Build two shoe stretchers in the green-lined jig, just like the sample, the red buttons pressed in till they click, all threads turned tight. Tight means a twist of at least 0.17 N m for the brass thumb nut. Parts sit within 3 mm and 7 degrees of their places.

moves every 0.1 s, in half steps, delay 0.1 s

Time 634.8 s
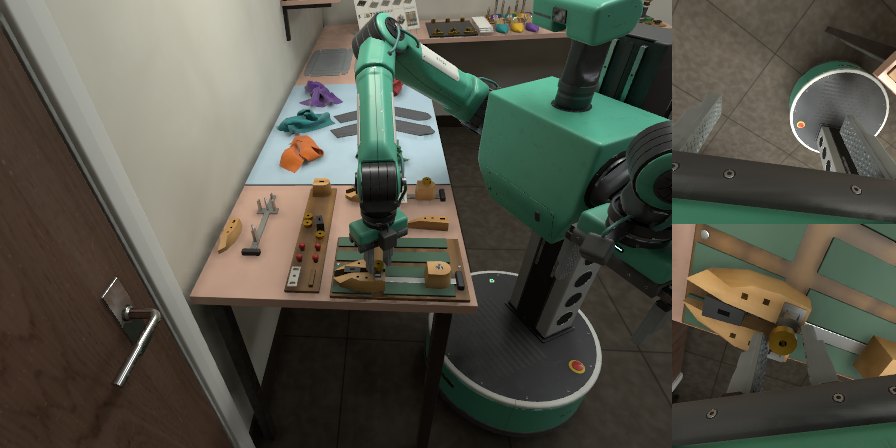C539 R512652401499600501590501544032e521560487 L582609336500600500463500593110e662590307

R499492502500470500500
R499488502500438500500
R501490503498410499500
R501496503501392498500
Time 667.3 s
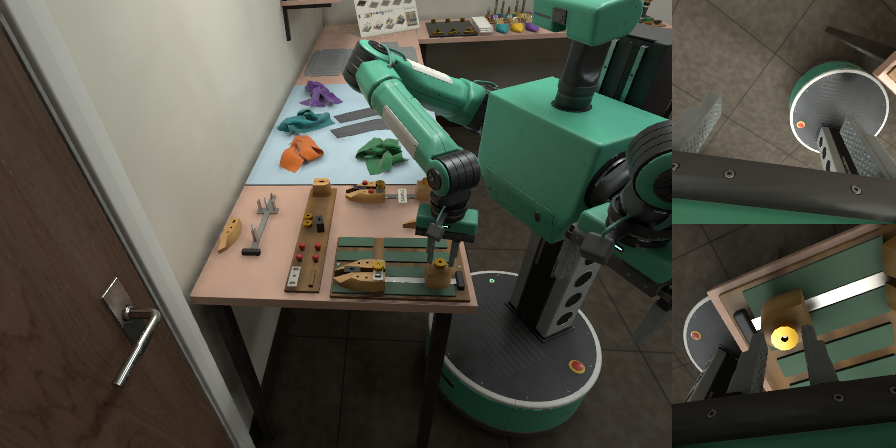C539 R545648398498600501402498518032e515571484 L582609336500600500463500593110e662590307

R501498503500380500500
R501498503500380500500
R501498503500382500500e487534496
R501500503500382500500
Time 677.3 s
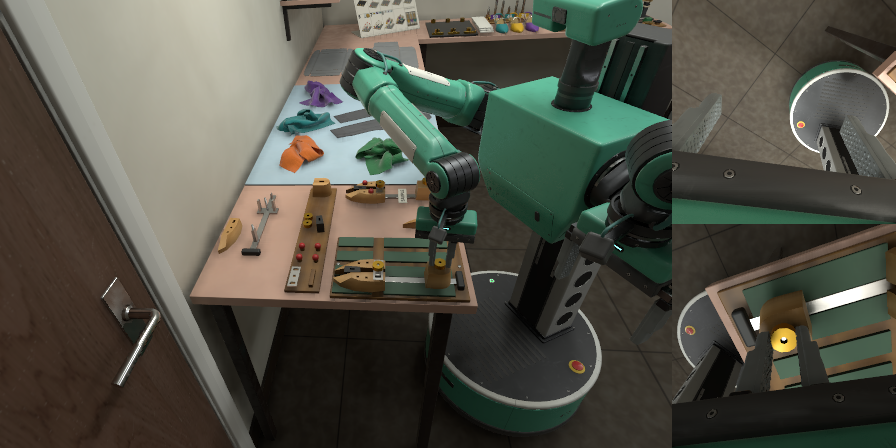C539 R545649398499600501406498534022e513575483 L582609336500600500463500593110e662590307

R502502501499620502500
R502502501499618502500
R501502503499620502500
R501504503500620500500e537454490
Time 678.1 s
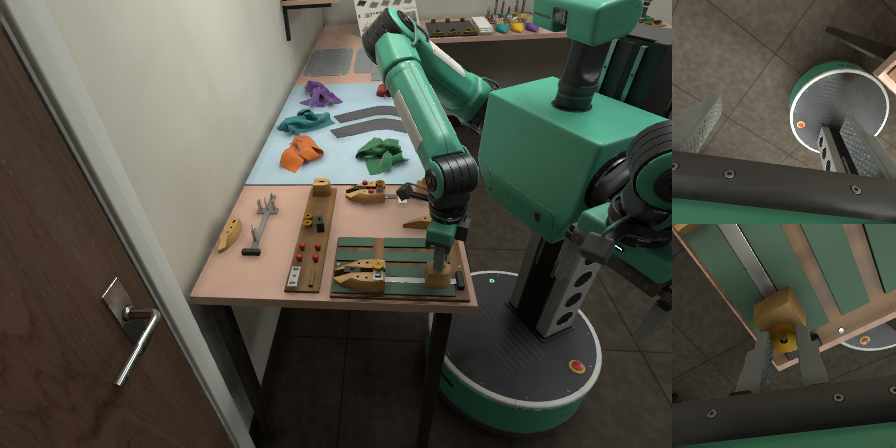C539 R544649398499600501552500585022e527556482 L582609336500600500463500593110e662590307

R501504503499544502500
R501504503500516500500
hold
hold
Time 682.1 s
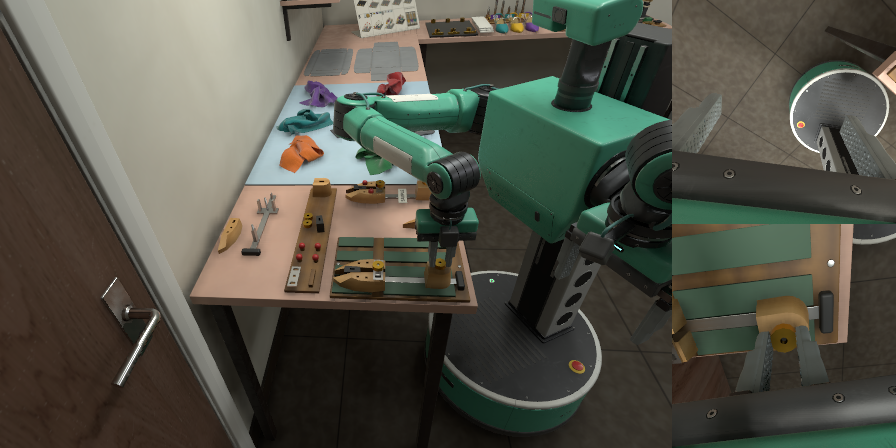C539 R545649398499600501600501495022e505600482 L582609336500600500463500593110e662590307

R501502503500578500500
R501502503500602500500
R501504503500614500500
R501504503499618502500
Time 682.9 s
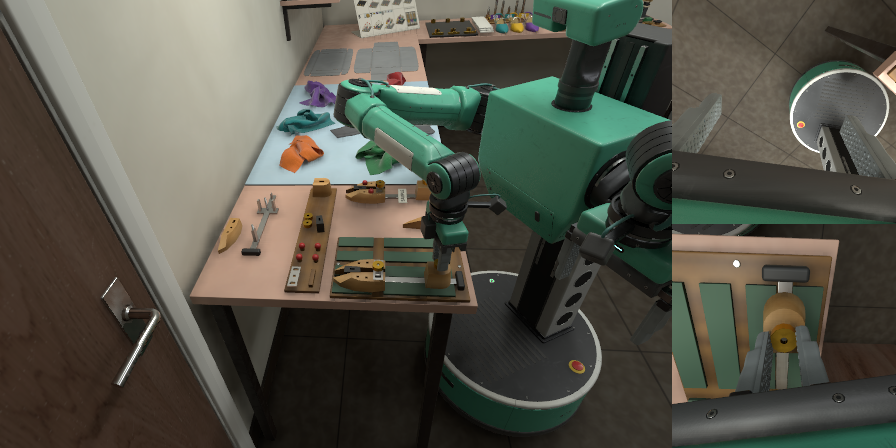C539 R545649398499600501500501400022e507592483 L582609336500600500463500593110e662590307

R501502503499620502500
R501502503499620502500
R501502503500620500500
R501502503498620499500
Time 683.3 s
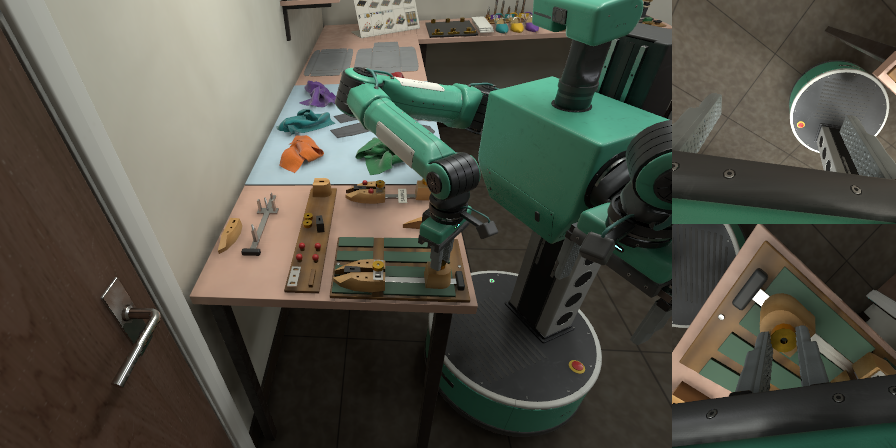C539 R545649398499600501422500438022e509586483 L582609336500600500463500593110e662590307

R501502503499620502500e515464498
R501502503499620502500
R501502503499620502500
R501502503500618500500e520462496
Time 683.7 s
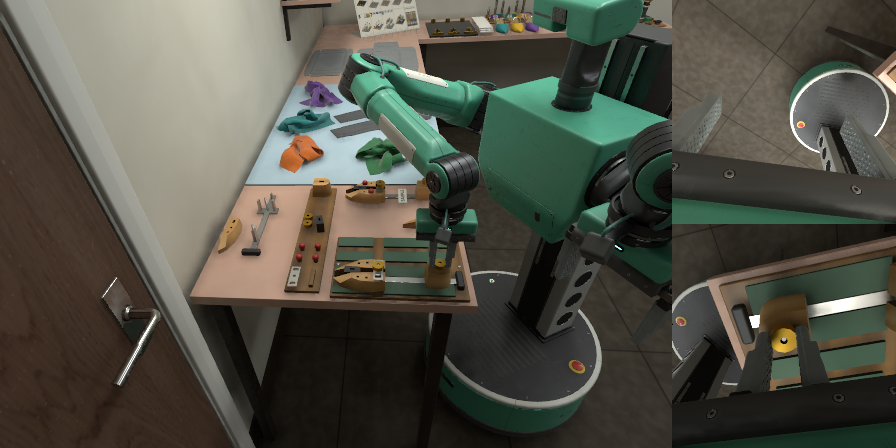C539 R545649398499600501403499523022e512578484 L582609336500600500463500593110e662590307

R501502503500620500500
R501502503500620500500
R501502503502620501500
R501502503502618501500
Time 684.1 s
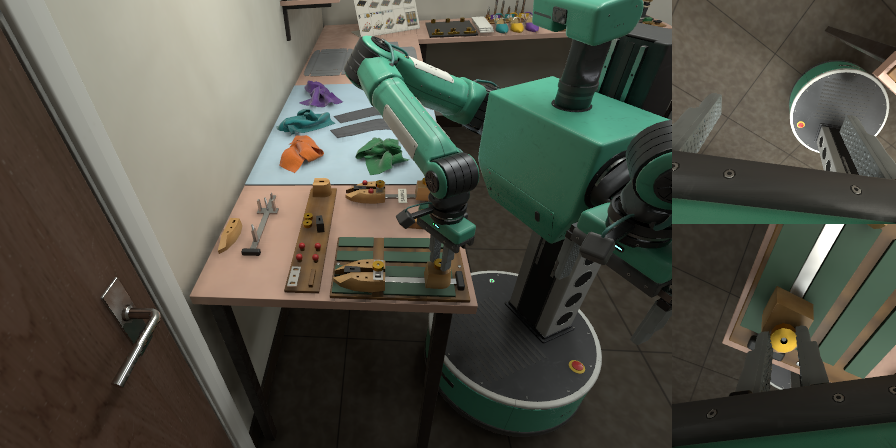C539 R545649398499600501458499591022e516570484 L582609336500600500463500593110e662590307

R501502503499618502500e537454489
R501502503501620503500
R501502503502610501500
R501502503500590500500
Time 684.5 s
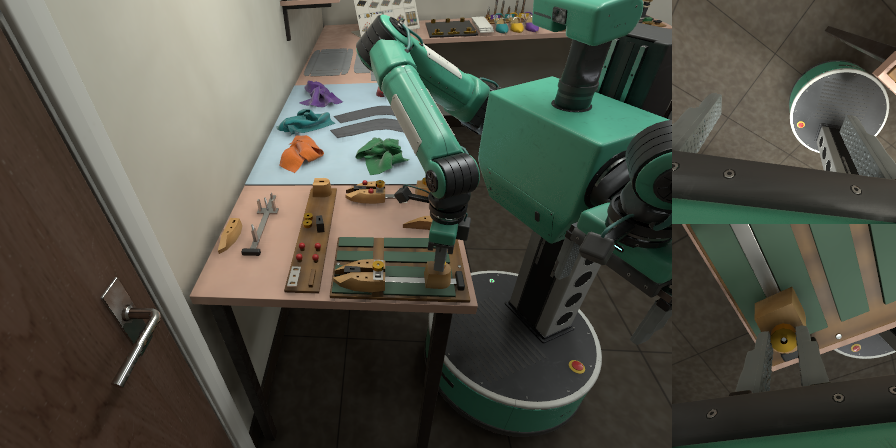C539 R544649398498600501544500590022e523560482 L582609336500600500463500593110e662590307

R501502503500562500500
R501502503500528500500
hold
hold
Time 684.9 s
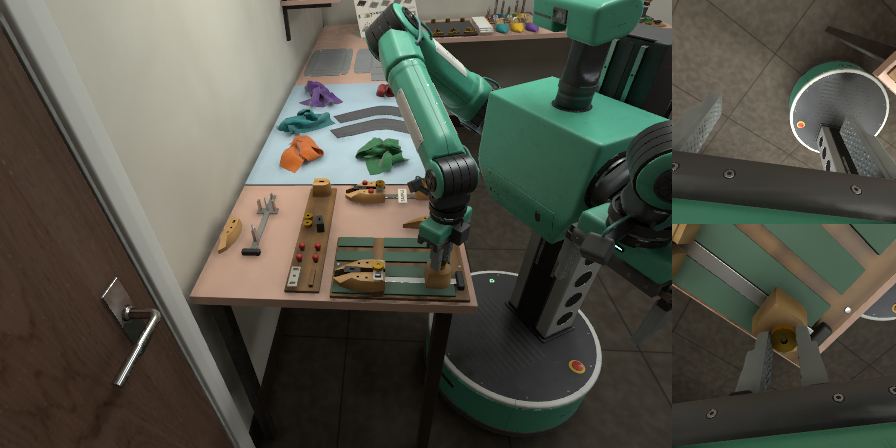C539 R544649398499600501574500568022e528554481 L582609336500600500463500593110e662590307

R501502503500500500510
hold
R501500503500494500500
R501494503500470500500
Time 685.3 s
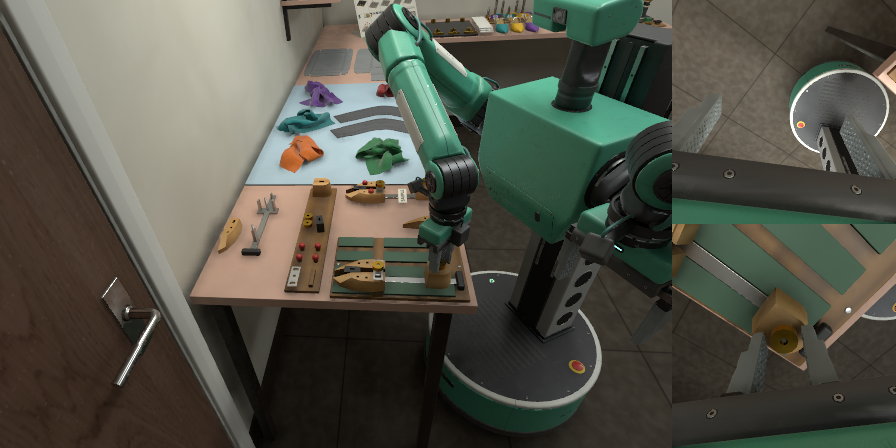C539 R544649398499600501574500568032e528555481 L582609336500600500463500593110e662590307

R501488503500442500500
R501490503500416500500
R501496503500398500500
R501500503498390499500
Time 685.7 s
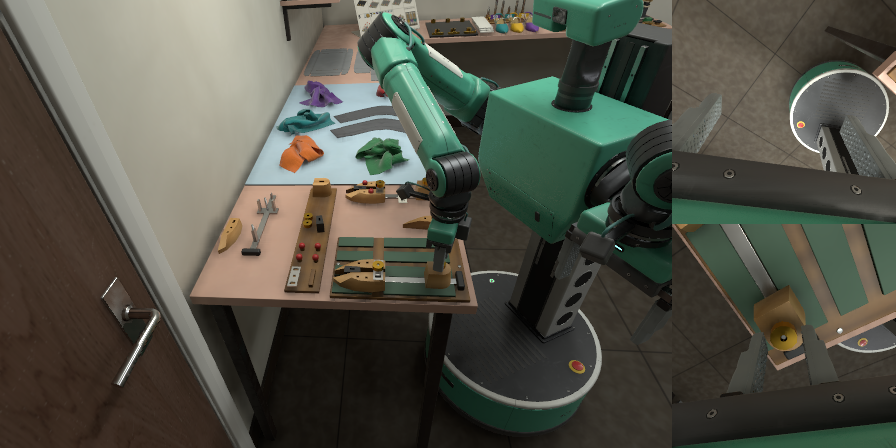C539 R544648398499600501533499594032e524559482 L582609336500600500463500593110e662590307

R501500503498388499500
R501498503500388500500
R501498503500390500500e477538499
R501498503500390500500
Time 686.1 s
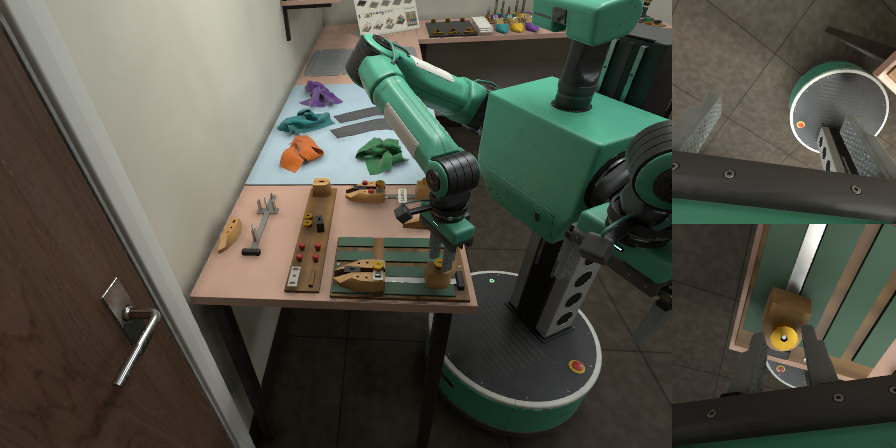C539 R545648398499600501451498587032e517568483 L582609336500600500463500593110e662590307

R501498503500388500500
R499498502500390500500
R499500502500390500500
R501500503500390500500
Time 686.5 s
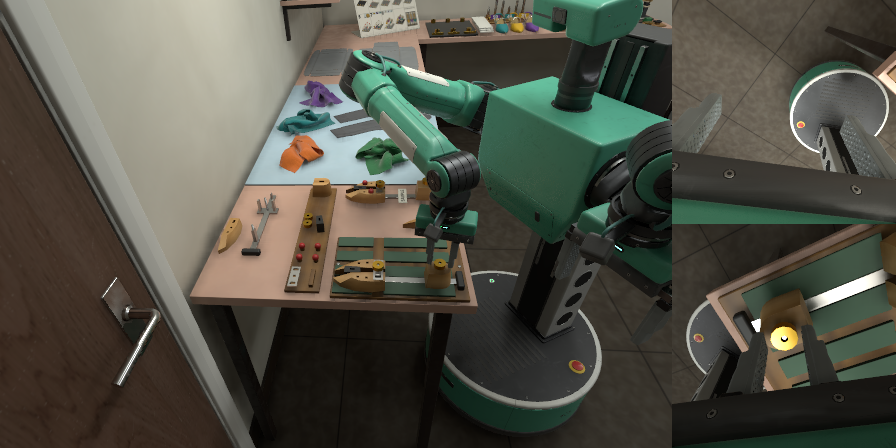C539 R545648398499600501403498523032e512577484 L582609336500600500463500593110e662590307

R501498503500388500500e488530498
R501498503500388500500
R501498503500388500500
R501500503500388500500
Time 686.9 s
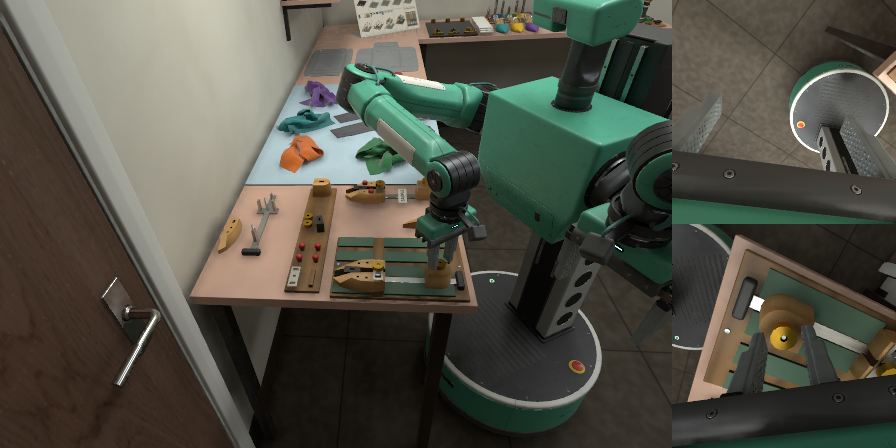C539 R545648398498600501418499442032e509583483 L582609336500600500463500593110e662590307

R501500503500390500500
R501500503500390500500e493526496
R501500503500390500500
R501500503500388500500
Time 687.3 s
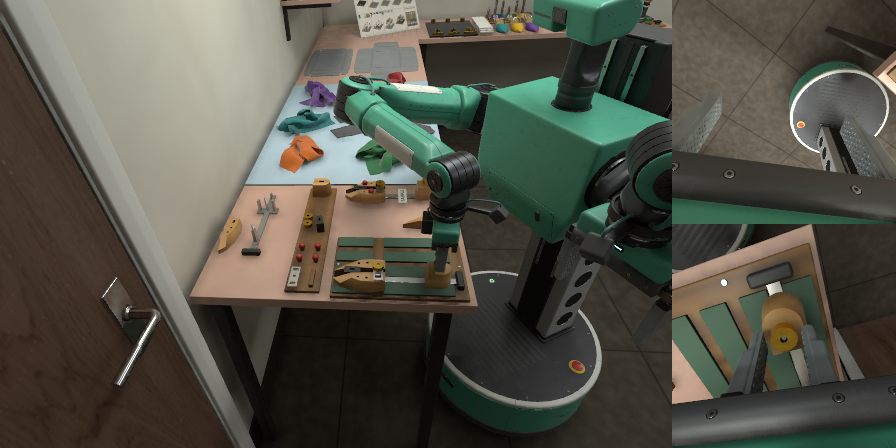C539 R545648398498600501488500401032e507590483 L582609336500600500463500593110e662590307

R501502503502392501500
R501502503502406501500
R501502503500428500468
R501500503500460500500
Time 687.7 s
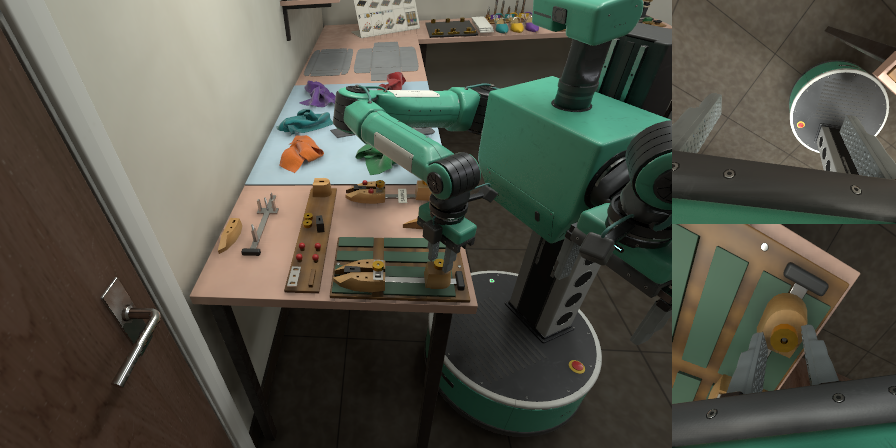C539 R545649398499600501559502419032e506596482 L582609336500600500463500593110e662590307

R501498503500486500500
hold
R501498503500504500500
R501498503500528500500
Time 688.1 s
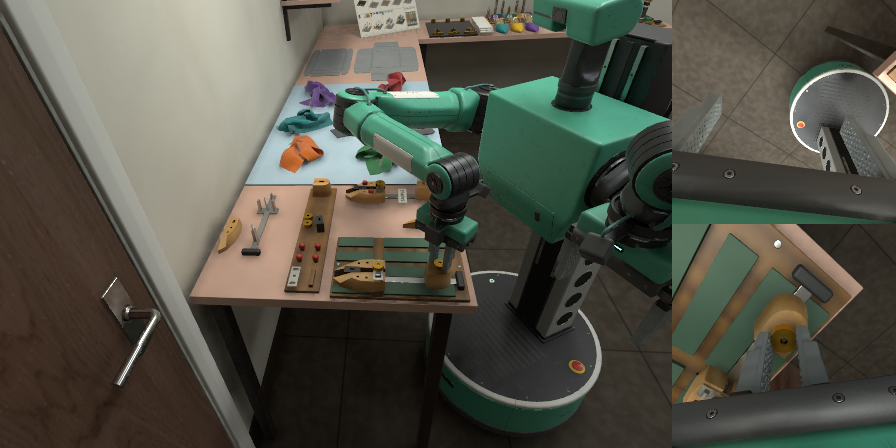C539 R545649398499600501568502426022e506597482 L582609336500600500463500593110e662590307

R501500503500556500500e504484499
R501500503500582500500
R501502503500598500500
R501502503500606500500
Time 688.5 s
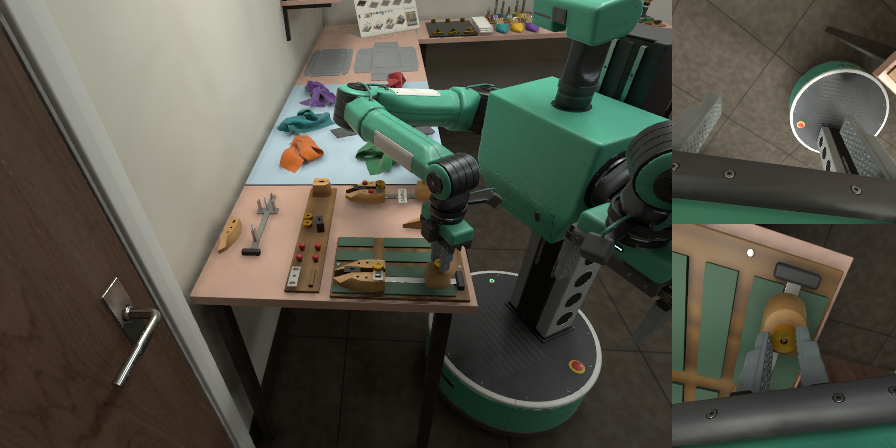C539 R545649398499600501526501404022e506594483 L582609336500600500463500593110e662590307

R501502503500608500500
R501502503500606500500
R501502503500606500500e508474500
R501502503499606502500
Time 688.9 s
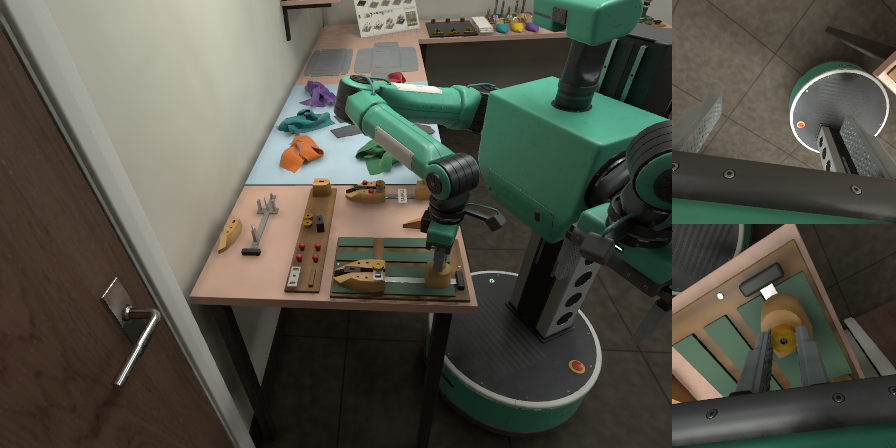C539 R545649398499600501449500414022e507590483 L582609336500600500463500593110e662590307

R501502503499608502500
R501502503500608500500
R501502503500608500500
R501502503499606502500e513468498
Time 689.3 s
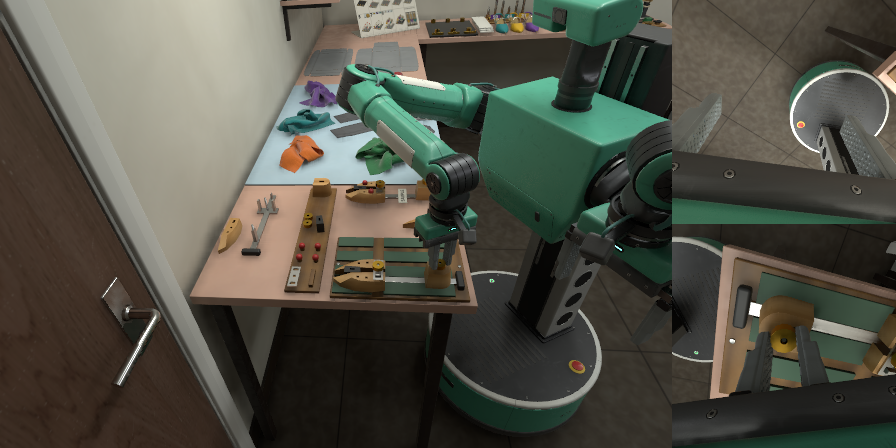C539 R545649398499600501403499477022e509584483 L582609336500600500463500593110e662590307

R501502503499606502500
R501502503499606502500
R501502503499608502500
R501502503500606500500e520464496
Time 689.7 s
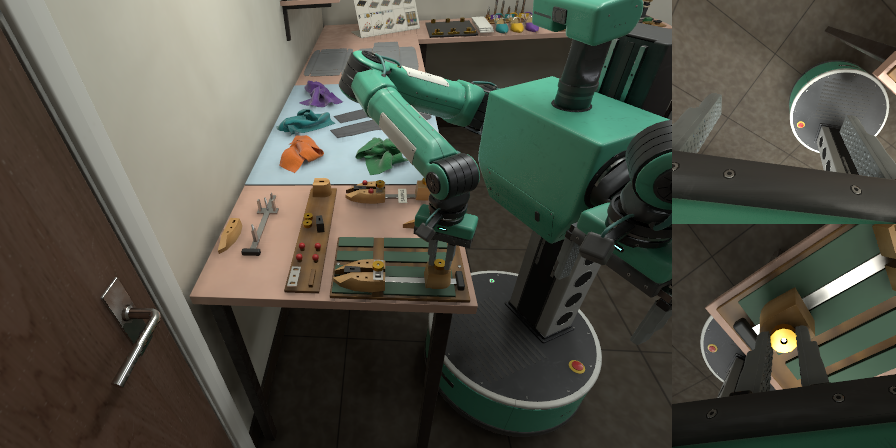C539 R545649398499600501416498554022e512577484 L582609336500600500463500593110e662590307

R501502503500604500500
R501502503500592500500
R501502503500572500500
R501502503500542500500
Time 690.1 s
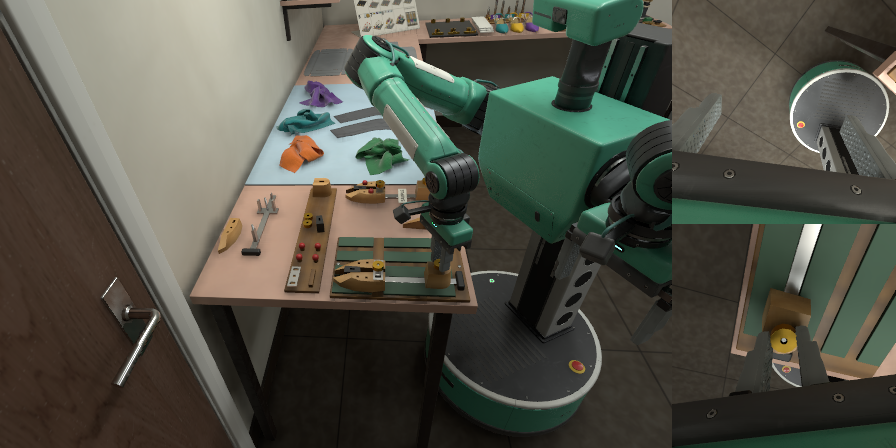C539 R545649398499600501471499596022e516569483 L582609336500600500463500593110e662590307

hold
R501502503500506500500
hold
hold
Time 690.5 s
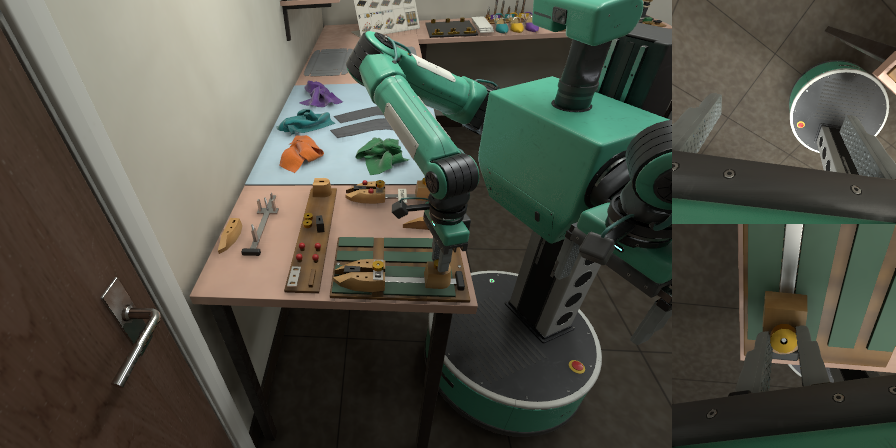C539 R545649398499600501483499599023e517567483 L582609336500600500463500593110e662590307

R501500503500502500510
R501500503500502500509
hold
hold
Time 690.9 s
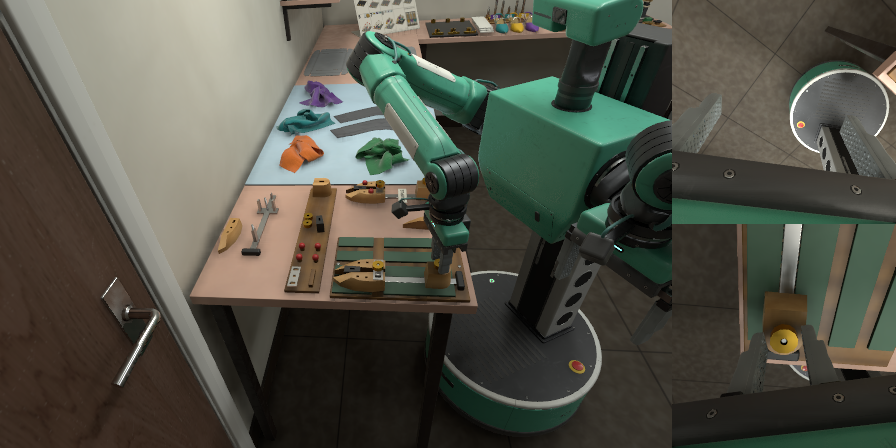C539 R544650398499600501484499599032e518567483 L582609336500600500463500593110e662590307

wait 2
R501490503
R497478503
R483464507500502500500
R462458513500504500500
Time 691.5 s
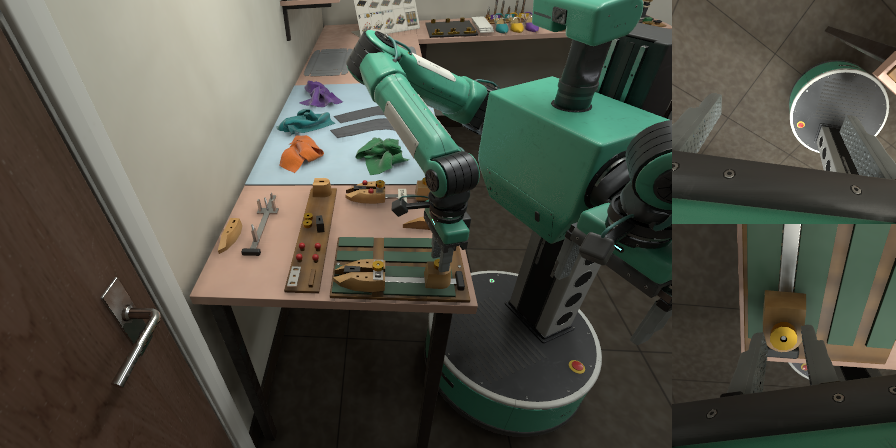C539 R544648398499600501484499599032e518567484 L582609336500600500463500593110e662590307

R434466523499508502500
R413482531499510502500
R403494535500512500500
R403498535500512500500
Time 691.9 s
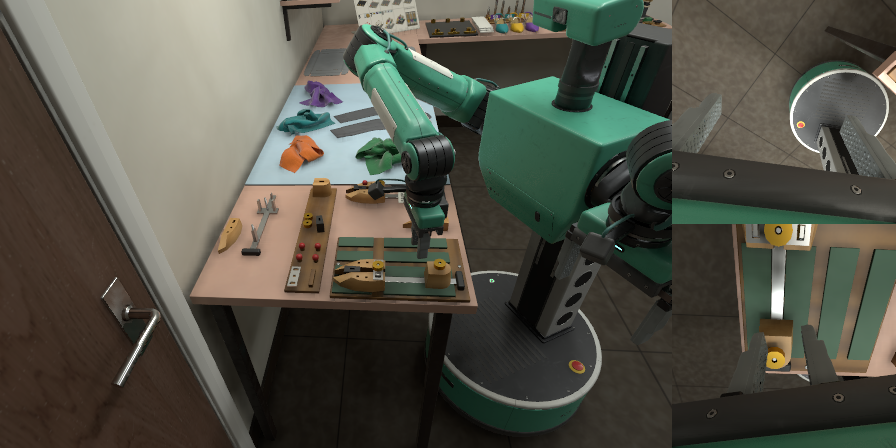C539 R531641402498600501489499599032e515566492 L582609336500600500463500593110e662590307

R401500534500512500500
R403500535500512500500
R403500535500512500500
R403498535499510502500e487514527
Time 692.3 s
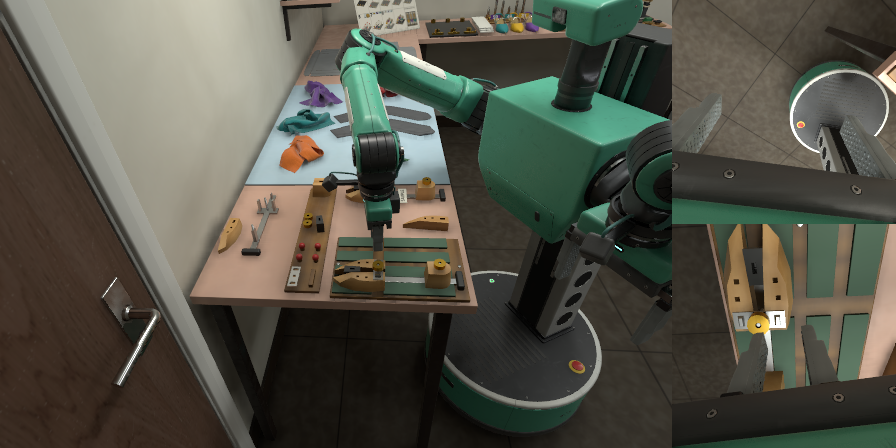C539 R509641409499600501498499600032e510570502 L582609336500600500463500593110e662590307

R405500535499510502500e489514522
R408504532500512500500
R418516529500510500500
R431530527499508502500
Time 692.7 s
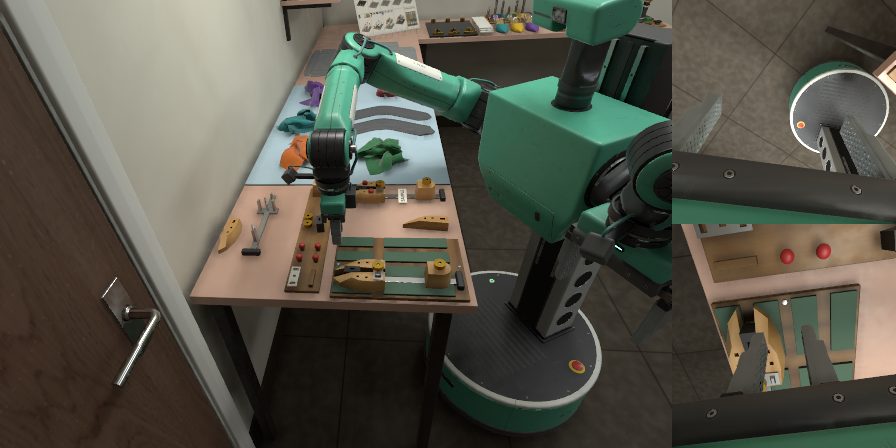C539 R488641416500600501507499600032e508574507 L582609336500600500463500593110e662590307

R452542519499506502500
R471548512
R487544507500502500500
R496532505
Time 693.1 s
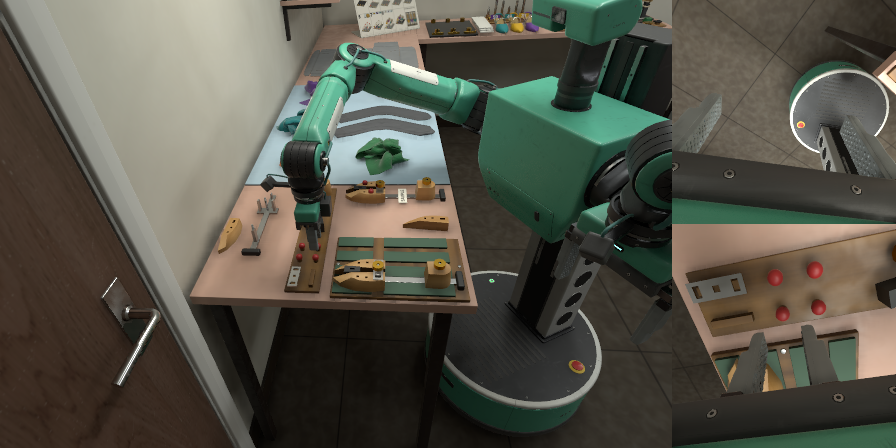C539 R477650420499600501511499599032e505580509 L582609336500600500463500593110e662590307

R501516503
hold
hold
hold
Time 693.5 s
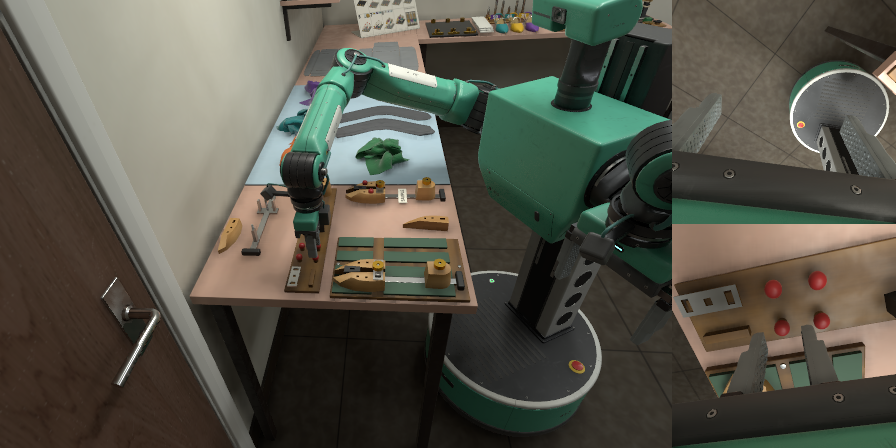C539 R476654420499600501512499599032e504582509 L582609336500600500463500593110e662590307

hold
R500510500
R502522501
R501526503
R501520503
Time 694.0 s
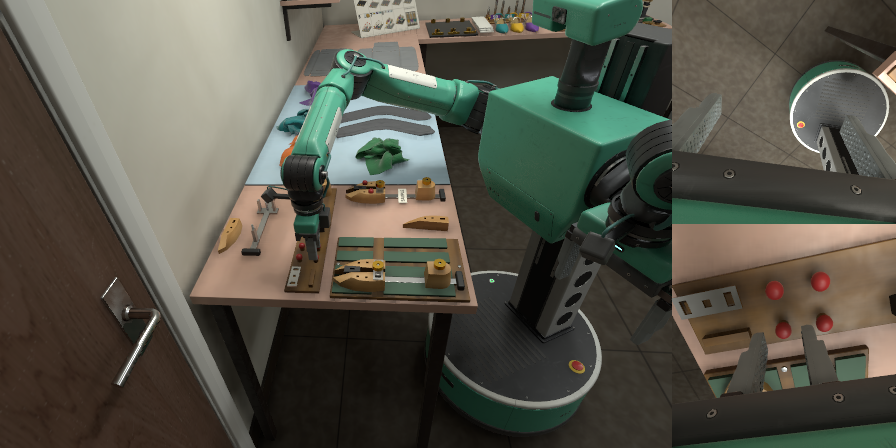C539 R476657420499600501512499599032e504583508 L582609336500600500463500593110e662590307

R501512503
hold
hold
R501496503498500499468
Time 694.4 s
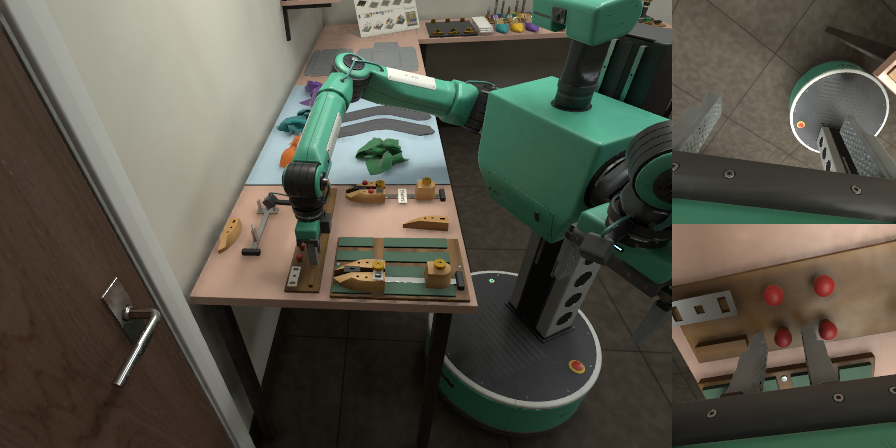C539 R476660420499600501512499599032e503585508 L582609336500600500463500593110e662590307

hold
hold
hold
hold
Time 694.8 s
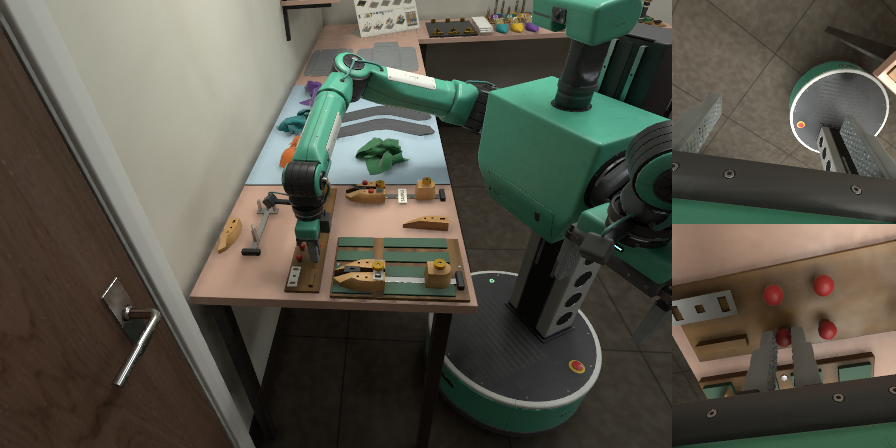C539 R476660420500600500512500599014e503585508 L582609336500600500463500593110e662590307

hold
R499490502
R501478503
R504462499
R510448495
R527440479
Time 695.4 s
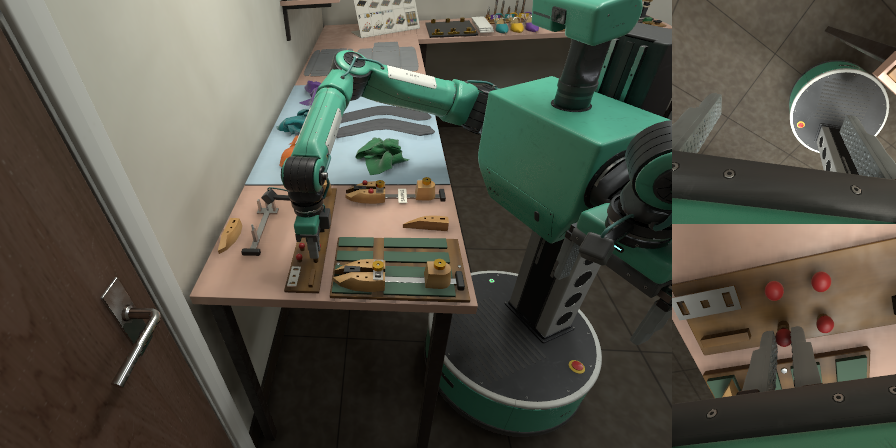C539 R476656420500600500512500599014e504583509 L582609336500600500463500593110e662590307

R549442463e519464466
R566462451
R574482444
R572496443500498500500
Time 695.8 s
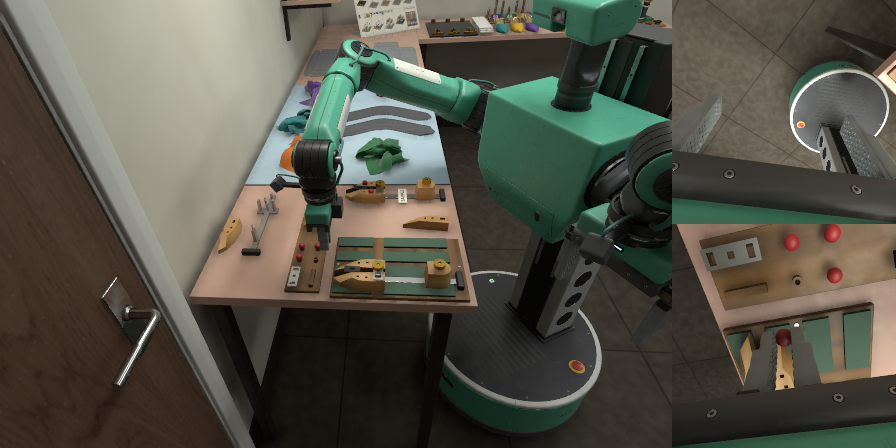C539 R486645412499600500512500599014e507576503 L582609336500600500463500593110e662590307

R569500446
R563506453
R554512460
R534518477
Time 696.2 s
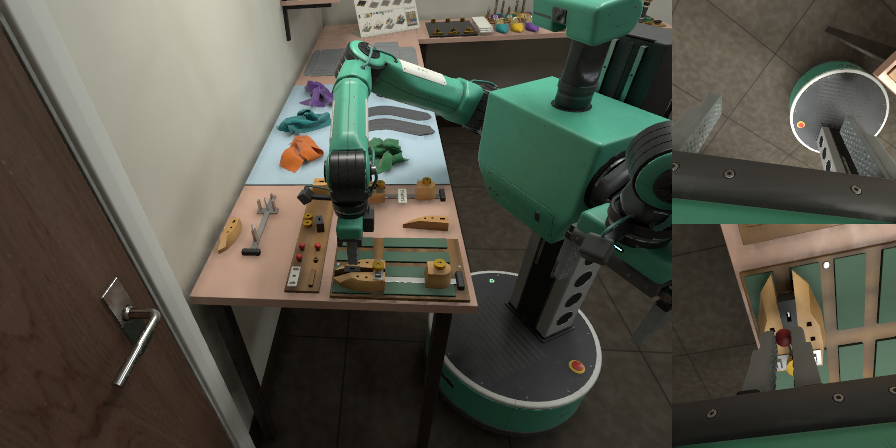C539 R501645400499600500511500599014e511574492 L582609336500600500463500593110e662590307

R515520492
R504514501
R501504503499500502500
hold
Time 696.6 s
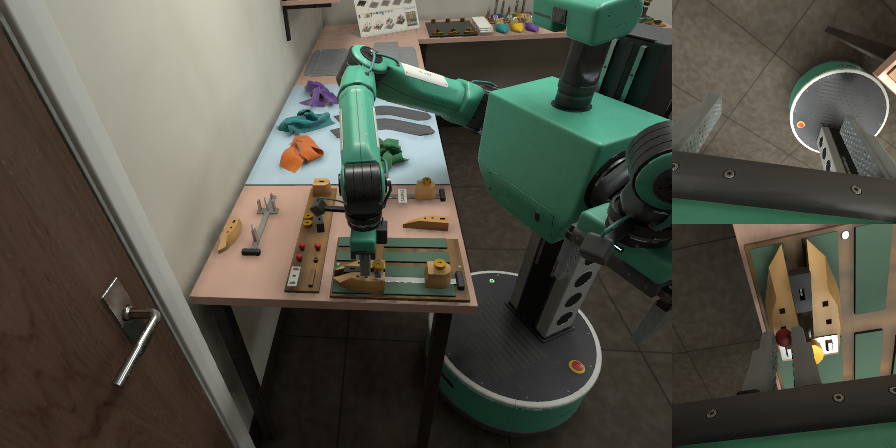C539 R505649396499600500511500599014e511576489 L581609336500600500463500593110e662590307

hold
R502504501
R502508501
R502510501
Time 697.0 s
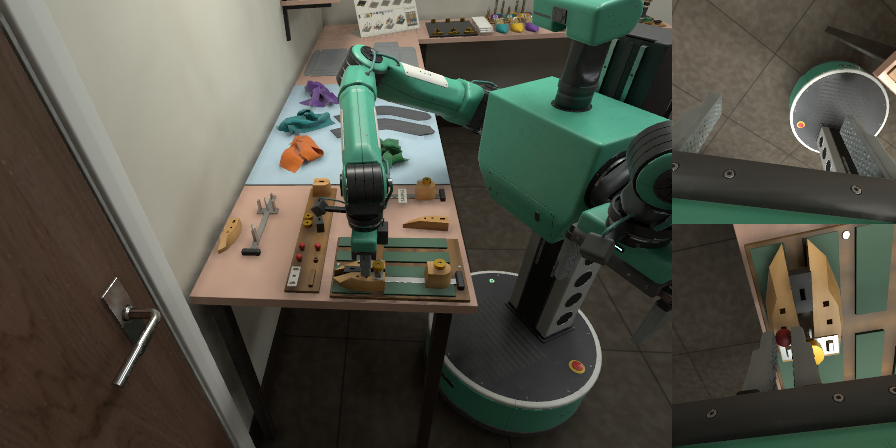C539 R505650396498600500511500599014e511575488 L582609336500600500463500593110e662590307

R501508503
R501508503
R501506503
hold
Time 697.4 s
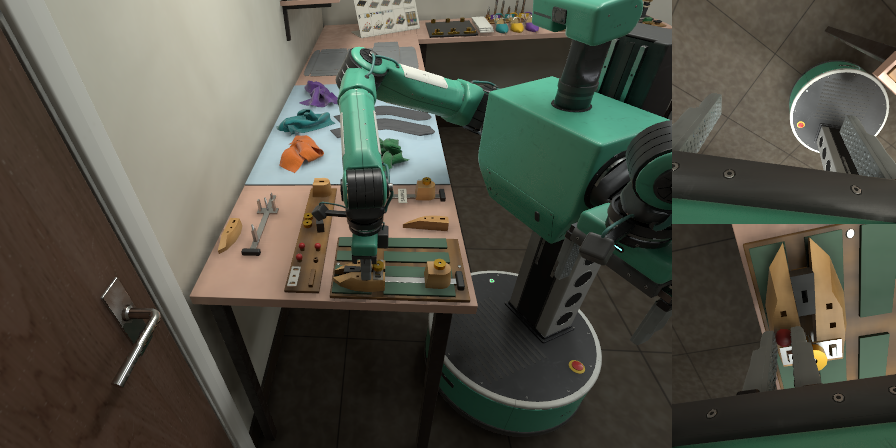C539 R505652396498600500511500599014e511577488 L582609336500600500463500593110e662590307

R501500503
hold
hold
R501502503
R501506503
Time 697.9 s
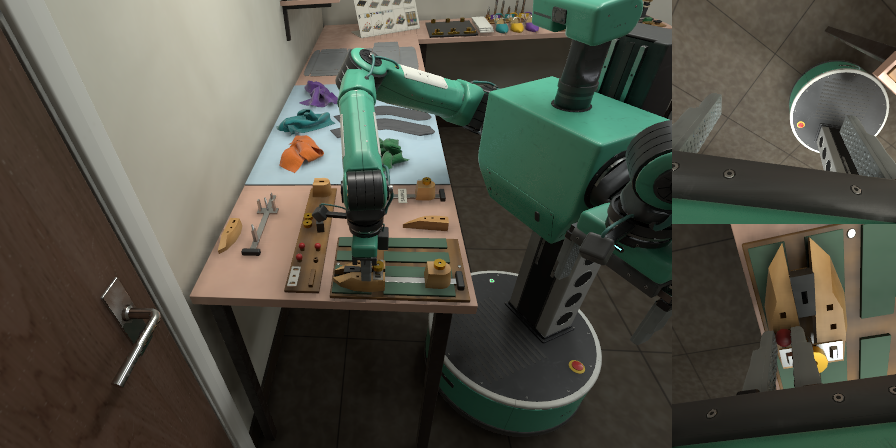C539 R505653396498600500511500599014e511577488 L582609336500600500463500593110e662590307

R501510503
R501512503
R501518503501500498500
R501524503
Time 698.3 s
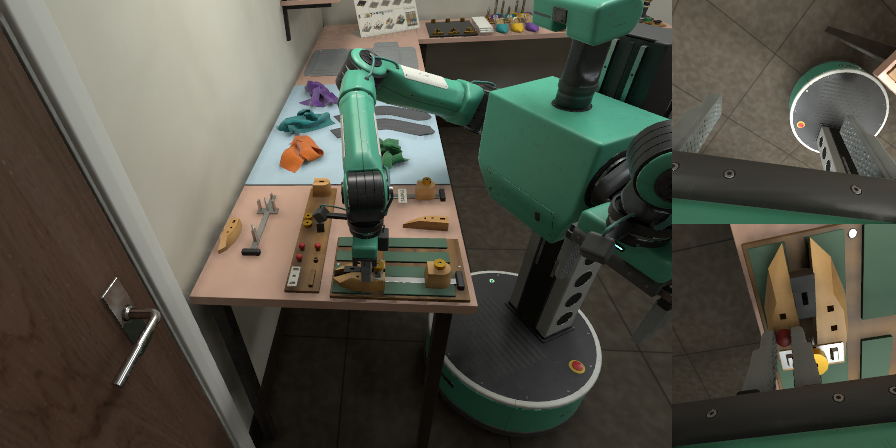C539 R505653396498600500511500599014e510577488 L582609336500600500463500593110e662590307

R501526503
R501528503
hold
R501524503
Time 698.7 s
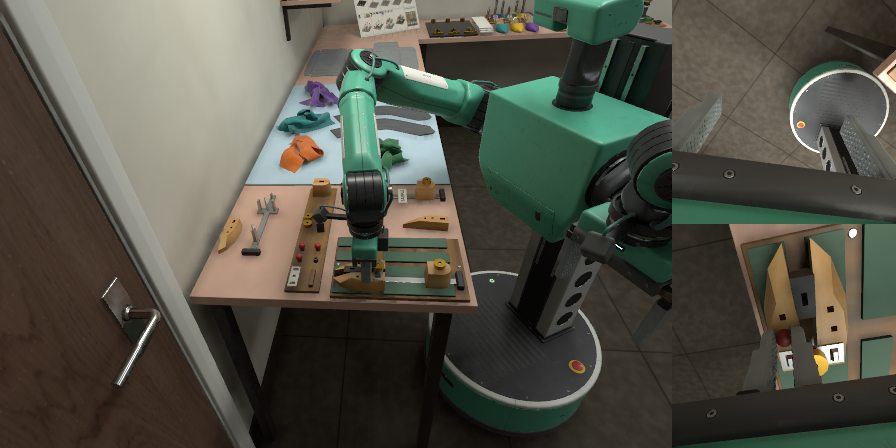C539 R505654396498600500511500599014e510578488 L582609336500600500463500593110e662590307

R501514503
R501504503
R501496503
R501492503
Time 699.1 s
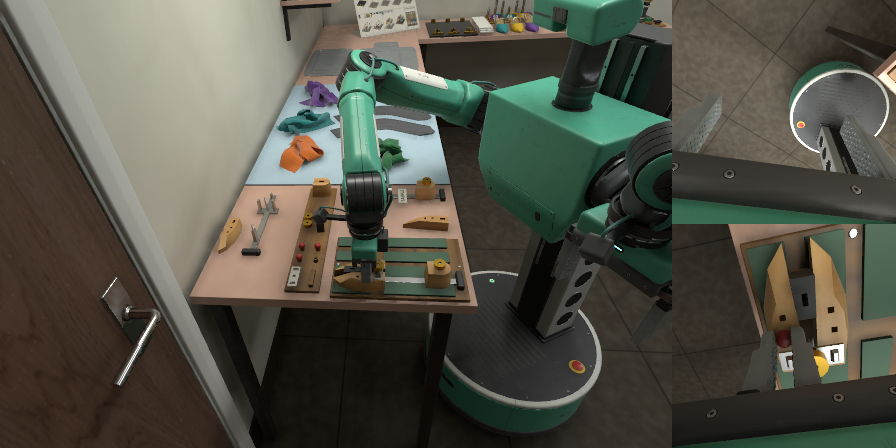C539 R505654396499600500511500599014e510578488 L582609336500600500463500593110e662590307

R501488503
R501488503
hold
hold
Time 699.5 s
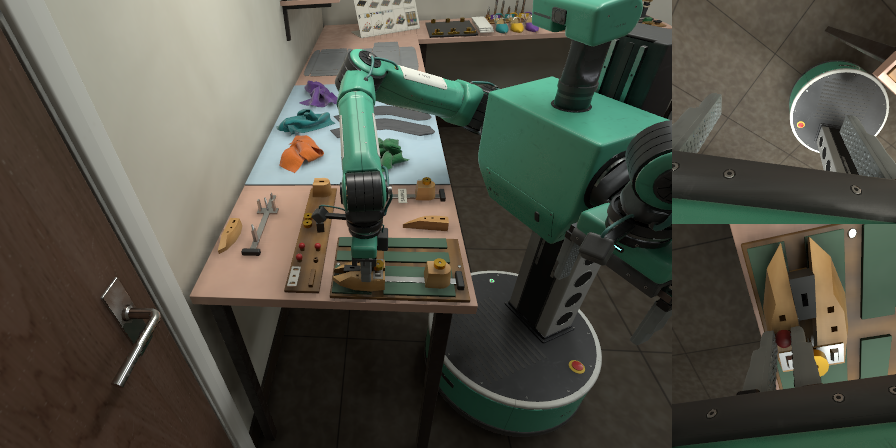C539 R505653396499600500511500599014e510577488 L582609336500600500463500593110e662590307

hold
R501502503
R501506503500500500510
R501504503500500500506
hold
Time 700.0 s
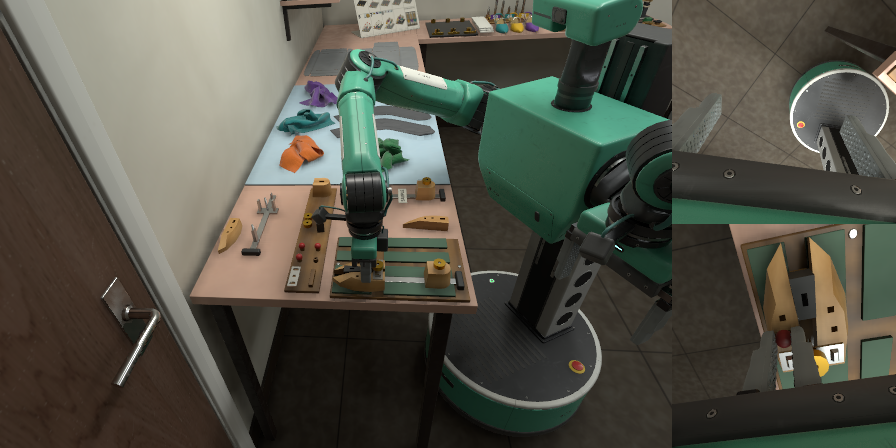C539 R505654396499600500511500599017e510578488 L582609336500600500463500593110e662590307

hold
hold
hold
R501490503
R501478503
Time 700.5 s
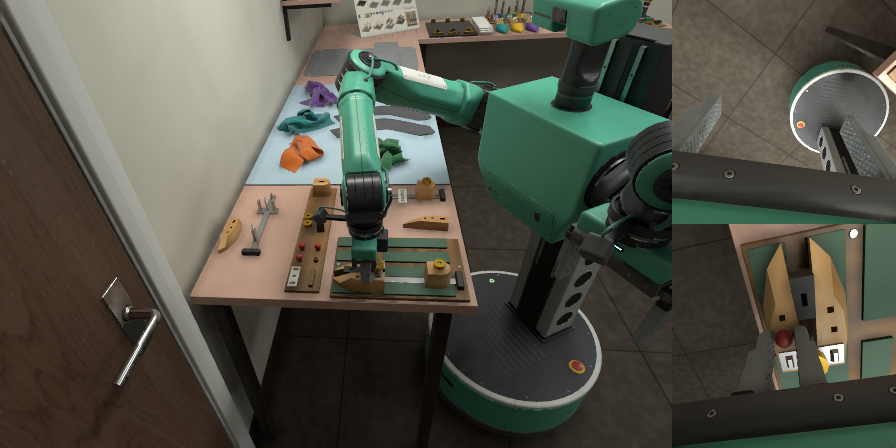C539 R505654396499600500511500599020e510578488 L582609336500600500463500593110e662590307

R498460508500496500500
R491450514500490500513
R475456532500474500500
R459468552500458500500
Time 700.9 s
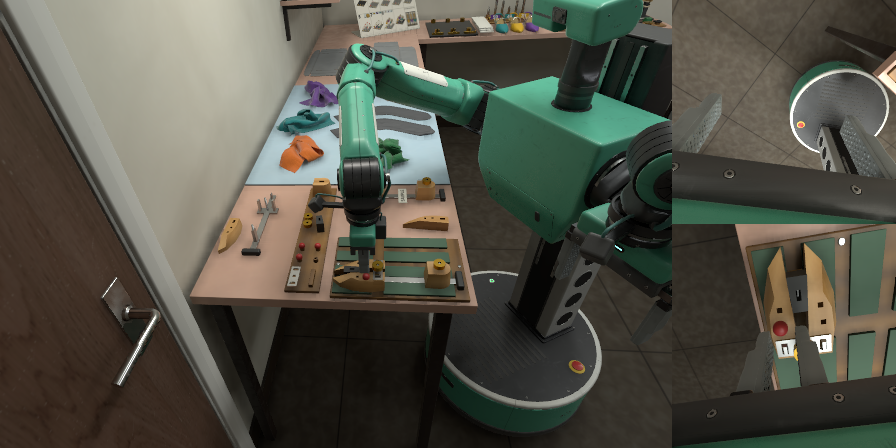C539 R504645398499600501505500600031e511575490 L582609336500600500463500593110e662590307

R451484562500450500500
R452492560500448500500e483512553
R454498559500448500500e485514554
R452498558499448502500e486518552
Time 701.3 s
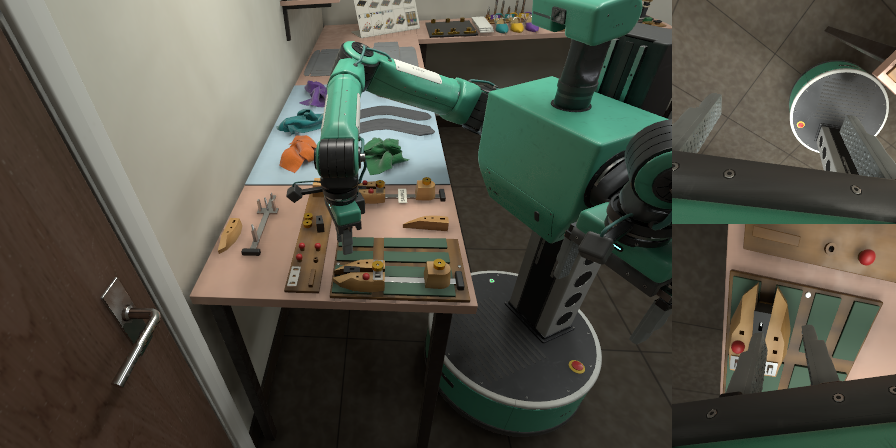C539 R493642411499600501468499595033e507576502 L581609336500600500463500593110e662590307

R452502560500448500500e486520550
R454504559500452500500
R458512554500456500500
R464522547500458500500
